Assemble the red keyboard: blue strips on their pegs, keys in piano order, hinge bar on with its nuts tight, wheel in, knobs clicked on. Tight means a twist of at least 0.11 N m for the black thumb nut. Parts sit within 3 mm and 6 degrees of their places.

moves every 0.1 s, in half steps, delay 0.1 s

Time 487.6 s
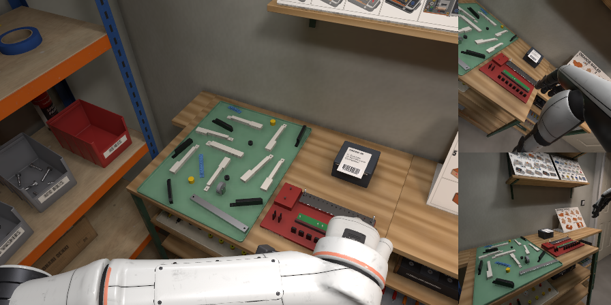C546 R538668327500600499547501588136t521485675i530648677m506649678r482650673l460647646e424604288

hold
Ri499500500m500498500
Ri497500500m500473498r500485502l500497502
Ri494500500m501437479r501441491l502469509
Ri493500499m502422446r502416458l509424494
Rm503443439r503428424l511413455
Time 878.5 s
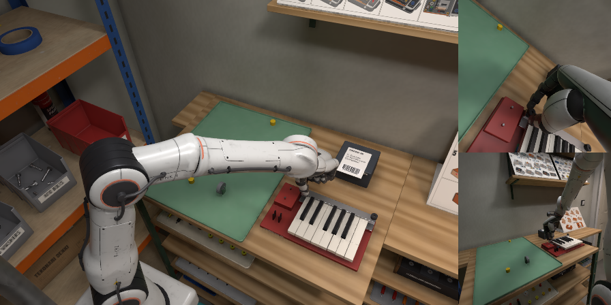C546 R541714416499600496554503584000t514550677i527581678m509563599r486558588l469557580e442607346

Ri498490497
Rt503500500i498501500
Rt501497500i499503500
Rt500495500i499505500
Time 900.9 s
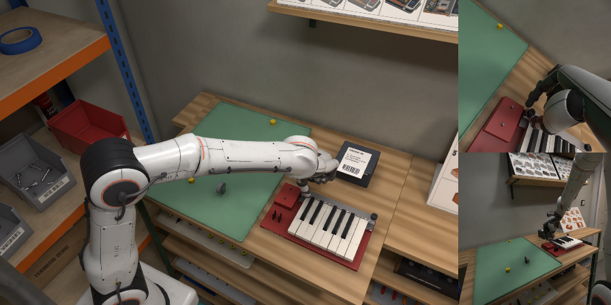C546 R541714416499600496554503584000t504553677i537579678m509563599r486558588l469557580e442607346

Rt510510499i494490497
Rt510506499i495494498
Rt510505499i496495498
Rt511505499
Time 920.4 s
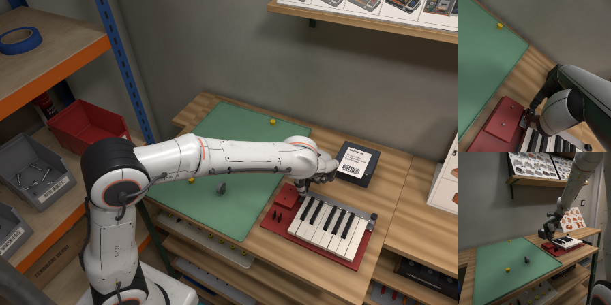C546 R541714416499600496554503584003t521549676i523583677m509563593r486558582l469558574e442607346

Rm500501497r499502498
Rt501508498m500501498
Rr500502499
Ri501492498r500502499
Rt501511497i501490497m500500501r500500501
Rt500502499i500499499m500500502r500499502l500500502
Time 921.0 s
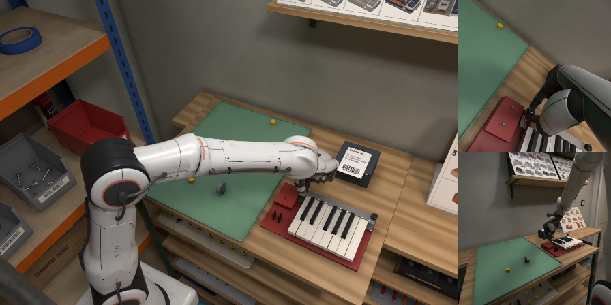C546 R541714416499600496554503584003t521549676i523583678m509564589r486561580l469559573e442607346

Rt500495500i500505500m500500504r500498503l500499503
Rt497496500i503504500m500500504r500499503l501499503
Rt491498500i508501500m500499504r500499503l501499503
Rt487504500i513496500r500499503
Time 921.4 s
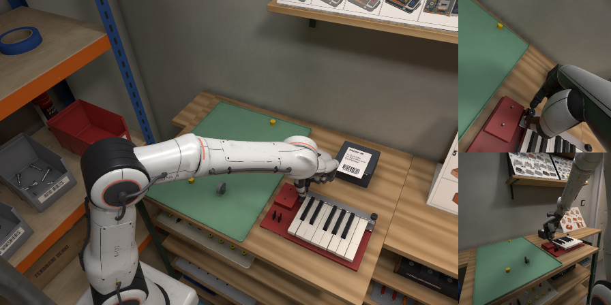C546 R541714416499600496554503584009t518545676i526587677m509563594r486559584l469558576e442607346

Rt487507500i513493500m500500502l500500502
Rt492508500i507493500m500500502r500500502
Rt501509500i500492499m500500502r500500502l501500501
Rt507511499i495490497m500500502l501500501
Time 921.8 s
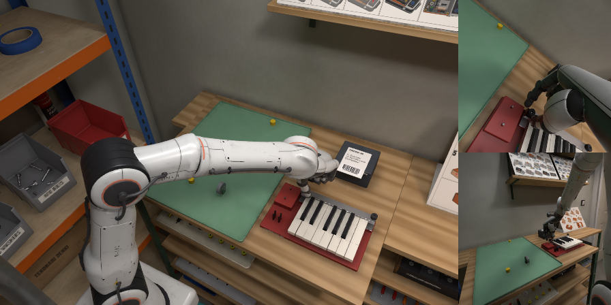C546 R541714416499600496554503584000t506553677i538579677m509563597r486558586l469558578e442607346

Rt509511499i494489497l501500501
Rt510507499i496495498r500500501
Rt510506499m500500501l500500501
Rt511506498i496496498
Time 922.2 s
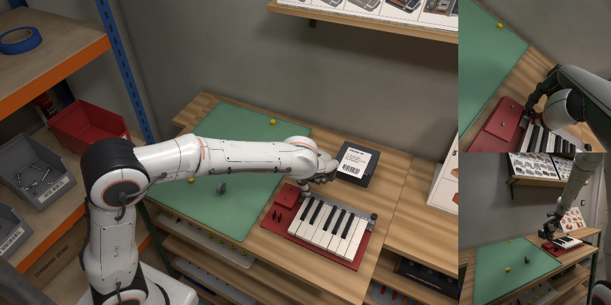C546 R541714415499600496554503584000t508554677i534576677m509563598r486558588l469558579e442607346

Rt512506498i495496498
Rt513507497i494496497
Rt512509497i495495497r500500501
Rt511510496i495494497
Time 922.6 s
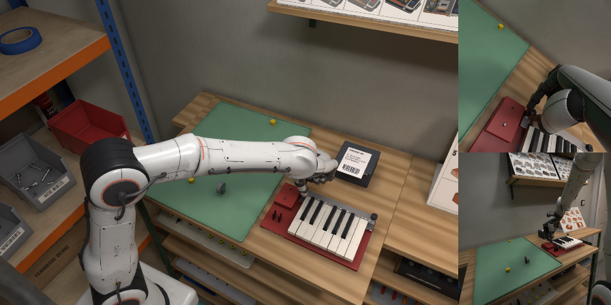C546 R541715416499600496554504584000t514550676i528579677m509563598r486558588l469558579e442607346

Rt512511497
Rm500500501
Rt500495500i497506501
Rt498490501i498509501
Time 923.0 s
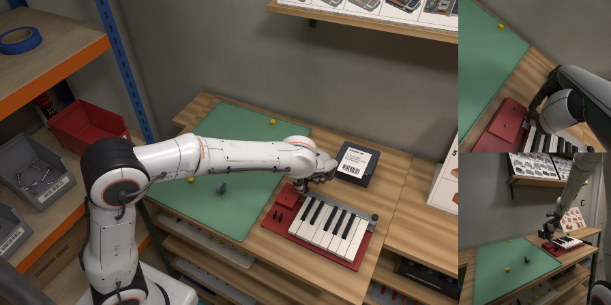C546 R541715416499600496554504584000t525554676i524579676m509563599r486558589l469558580e442607346

Rt496491501
Rt492496500i505504500
Rt487502500i512499500
Rt484506500i514494500
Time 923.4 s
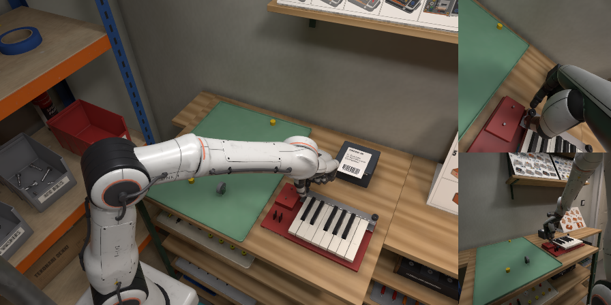C546 R542714415499600496554503584008t516546676i528587677m509563599r486558589l469558580e443607346

Rt489508500i511492500
Rt497509500i503491500
Rt505511499i497490498
Rt509511499i494489497
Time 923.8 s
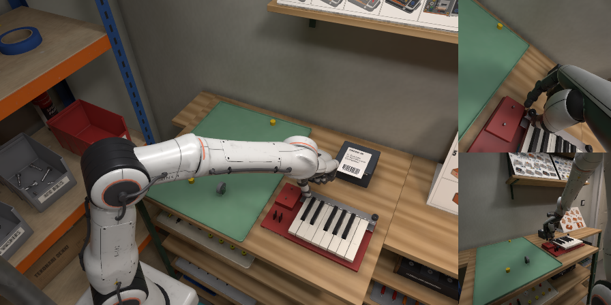C546 R541714415499600496554503584000t507554677i537576677m509563599r486558589l469558580e443607346

Rt510508499i495494498
Rt509507499
Rt509507499i497497499
Rt509507498i497497498
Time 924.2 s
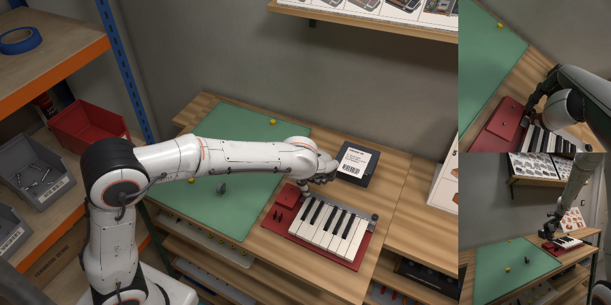C546 R541714415499600496554503584000t511553677i533574677m509563599r486558589l469558580e442607346

Rt510507497i497497498
Rt510508497i496497498
Rt510508497i496497498
Ri496497498l501500501
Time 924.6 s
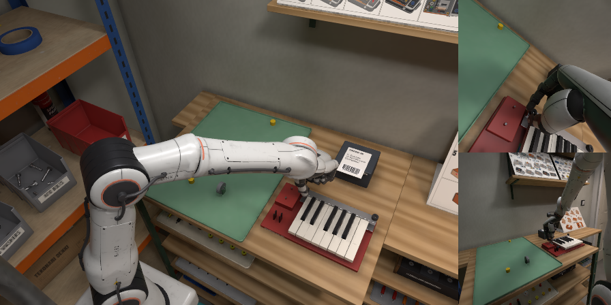C546 R541715416499600496554504584000t517551677i528576676m509563599r486558589l469558580e442607346

Rt507509497i497497498
Rt497496500i498508502
Rt496492501i500511502
Rt495491501
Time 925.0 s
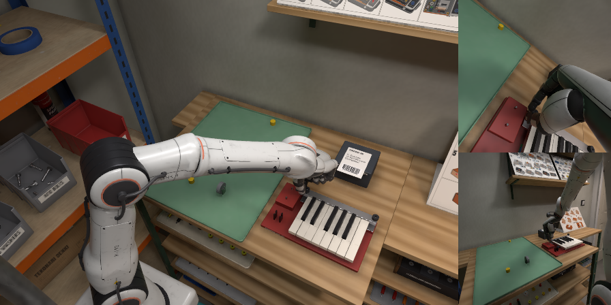C546 R541714416499600496554503584004t519549677i526584677m509563599r486558589l470558580e442607346

Rt494495500i503505500
Rt491500500i507499500
Rt489505500i511495500
Rt490507500i510493500
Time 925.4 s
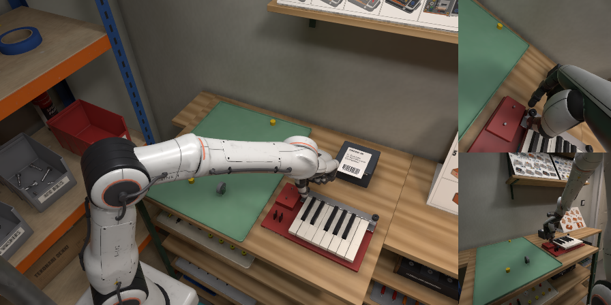C546 R542714416499600496554503584006t510547677i533585678m509563599r486558589l470558580e443607346

Rt496508500i505493500
Rt503509499i498492498
Rt508511498i494489497
Rt511508499i495492498
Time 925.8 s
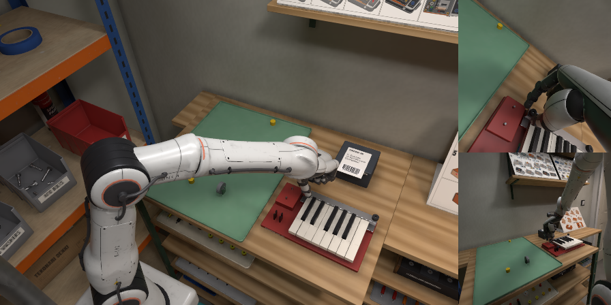C546 R541715415500600496554503584000t507554677i535574676m509563599r486558589l470558580e442607346

Ri497496499
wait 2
Ri499498499
hold
Rt507507499
Ri498498499
Rt507507498
Rt505510497i499496498
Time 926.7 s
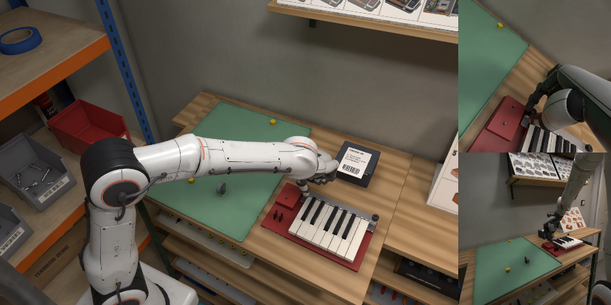C546 R541714415499600496554504584000t512553677i532574676m509563599r486558589l470558580e442607346

Rt502507498i501499499
Rt497501499i504505501
Rt494498500i504508502
Rt497496500i502509502
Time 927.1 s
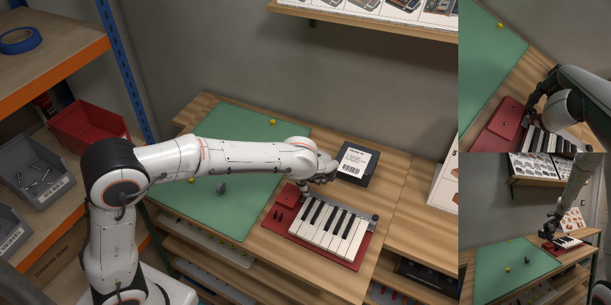C546 R541714416499600496554503584000t508551677i536580677m509563599r486558589l470558580e442607346

Rt503494500i496508501
Rt510494500i490506500
Rt512495500i488505500
Rt499501500i501500500
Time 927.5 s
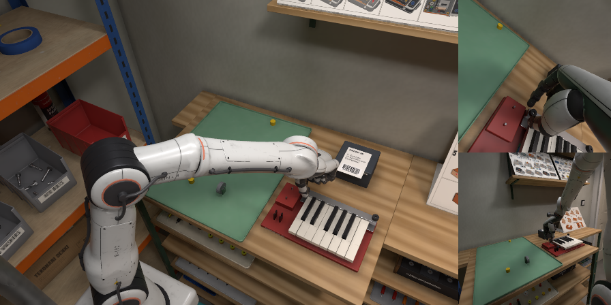C546 R541714416499600496554503584008t517546677i527587678m509563599r486558589l470558580e442607346

Rt502500500i497501500m500499504r500499502l500499501
Rt504499500i496501500m499499506r500500503l500499502
Ri494501500
Ri497501500r500500503l500500502
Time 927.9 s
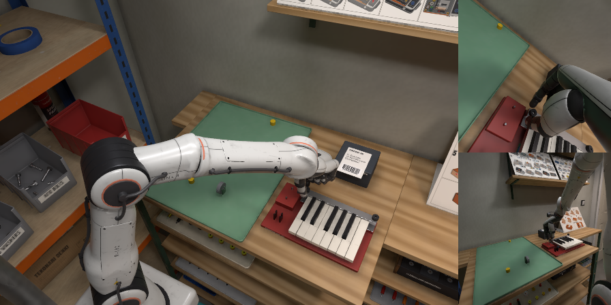C546 R541714416499600496554503584009t521545677i523589678m509562605r486558592l469557583e442607346

Rl500499502
Ri499500500
Rl501499501
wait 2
R503498496504500499500
R507500493508500499500
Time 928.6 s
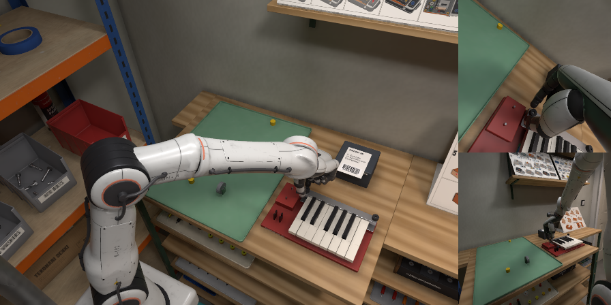C546 R542714415500600497554502584009t522545677i522589678m509562605r486557594l470556584e443607346

R505500493
R502500498502500500500
R498498500
hold
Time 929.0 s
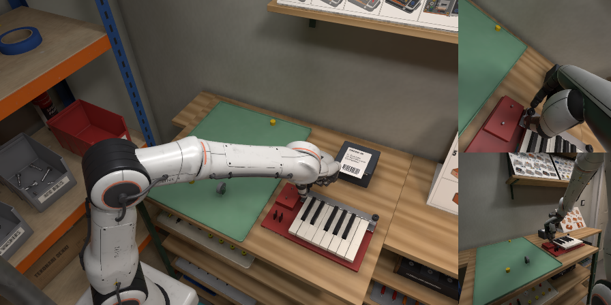C546 R543715415500600500554500584009t522545677i522589678m509562605r486557594l470556584e443608346

Rt500504500i501498500
Rt500506500i500495500
hold
Rt500505500i500495500
Rt500502499i500498499
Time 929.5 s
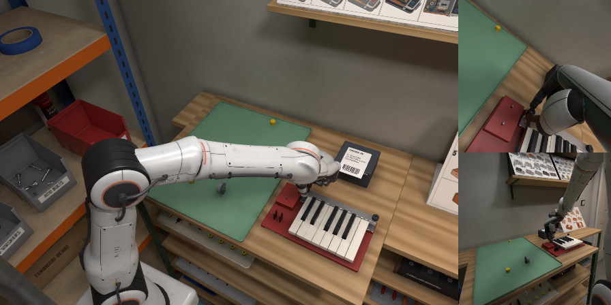C546 R542715415500600500554500584003t522549677i522585679m509562605r486557594l470556584e443607346

Rt500506498i501495498m500500498r500500499l500500499
Rt500509497i501492497m500500495r500500496l500500496
Rt500511497i501491497l501501496
Rt501510497m500500495r500500496l501501496
Rm500500496r500500496l501501496
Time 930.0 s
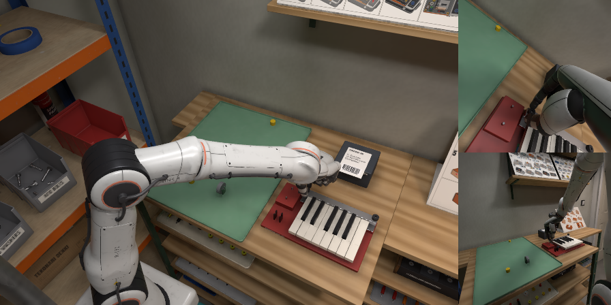C546 R542715415500600500554500584002t521550677i522584678m509563601r486557590l470556581e443607346

Rm500500496r500500496
Rm500500496r500501496l500501497
Rm500500496r499501496l500501497
Rm500500496r499501496l500501497
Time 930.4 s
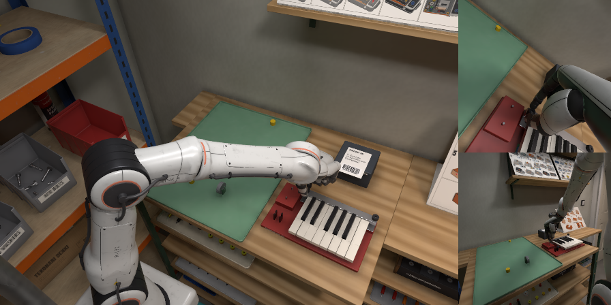C546 R542715415500600500554500584002t521550677i522584678m509563596r486558585l470557577e443607346

Rm500500496r499501496l500501497
Rm500500496
Rm500501496r500502498l500501498
hold
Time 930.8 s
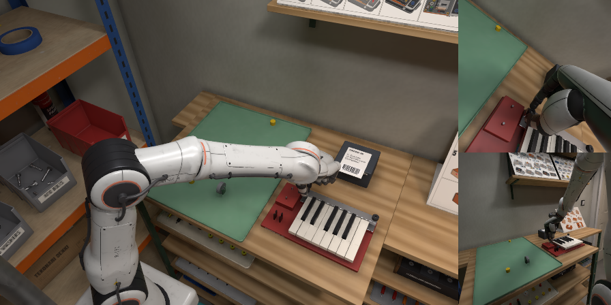C546 R542715415500600500554500584002t521550677i522584678m509563591r486559581l469559573e443607346

hold
Rr500502499
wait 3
Rt501505498i501495498m500500502r500499501l500500501
Rt500496500i500504500m500500503r500499503l500499502
Rt498495500i501505500m500499504r500499504l501499503
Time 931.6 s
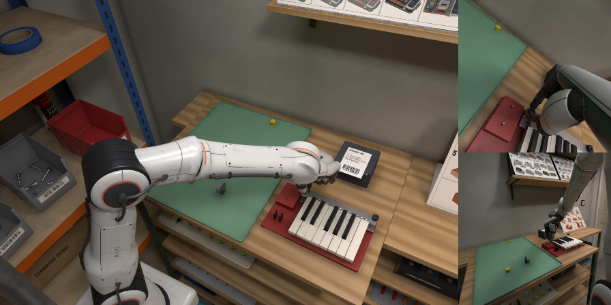C546 R542715415500600500554500584003t522549676i522584677m509564590r486561580l469559573e443607346

Rt493497500i506503500m500499504l501499503
Rt487502500i511498500r500500503l501500503
Rt486507500i514494500m500500503
Rt490509500i509492500r500499502
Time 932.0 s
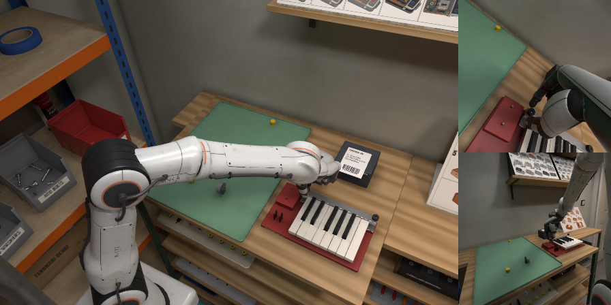C546 R543715415500600500554500584007t512547677i531586678m509563595r486560585l469558576e443607346

Rt499509499i503492499m500500502r500499502l500499501
Rt506510499i496490498l500499501
Rt509511499i494489497m500500501
Rt510506500i496494499m500500501r500500501l501500501
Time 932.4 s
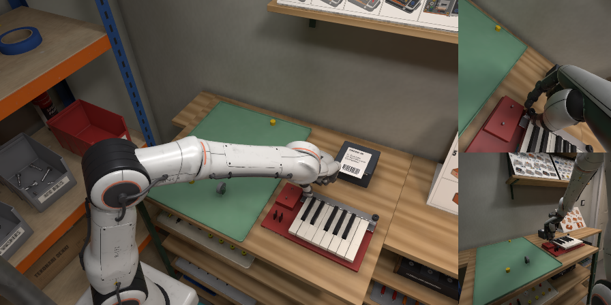C546 R543715415500600500554500584000t508556676i535577677m509563597r486559587l469557578e443607346

Ri497495498
Rt511505499i497495498m500500501
Rt511506498i495495497l500500501
Rt513506498i495495497r500500501
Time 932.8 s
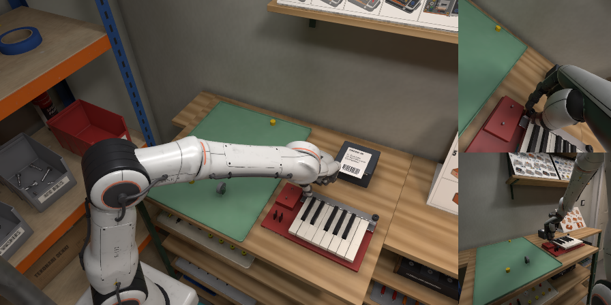C546 R542715415500600500554500584000t508556676i533578677m509563598r486559587l470557579e443607346

Rt514506498i494495497
Rt515507498i494494497m500500501
Rt512510497
hold
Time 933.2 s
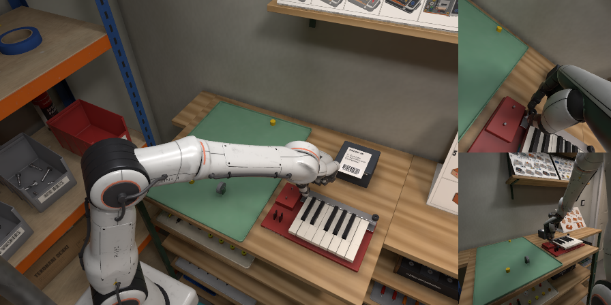C546 R542715415500600500553500585000t515551677i525582677m509563599r486559588l469557579e443607346

Rt506510497i500492498
Rt504503498i499499499
Rt503496499i498505500
R500498498t503495500i499506500
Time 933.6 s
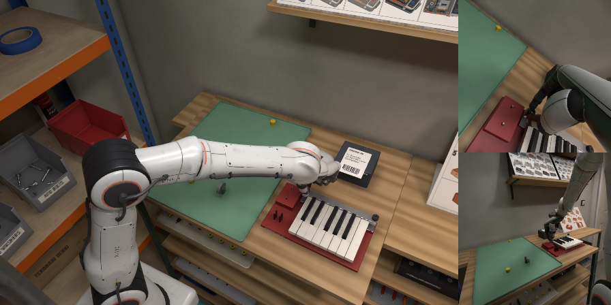C546 R543715415500600500553500584003t519550676i523584677m509563599r486559588l469557579e443608346

hold
hold
hold
hold
Rm500500502r500500501
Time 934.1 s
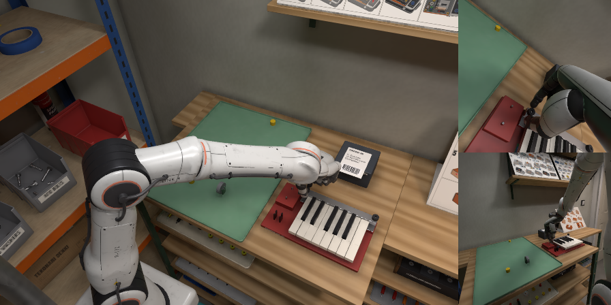C546 R543715415500600500554500584009t521545677i523589678m509563599r486559588l469557579e443608346

Ri499500500m500498506r500498504l500500502
Rr500498505
R498494498l500500502
R498474498l500500502
R498454498
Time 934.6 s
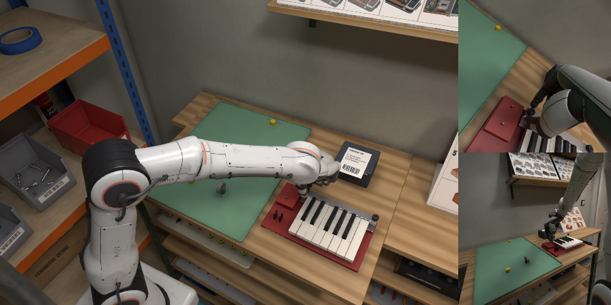C546 R542714415500600500554500584009t521545677i522589678m509561605r486557593l469557582e442607345

R500452498l501499502
R500462498
R498478500
Rl500499501
